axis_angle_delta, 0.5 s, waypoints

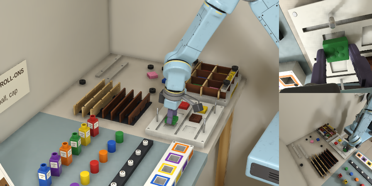R 451 207 53, 8 1 -100, 14 -99 0, 35. Camera -123 1366 855, 45 -75 -48, -86 -52 1

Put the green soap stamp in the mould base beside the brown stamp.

position: 0.2 0.0 -1.9; rotation: -0.07 -0.85 -0.52 1.0; gripper: 0.0
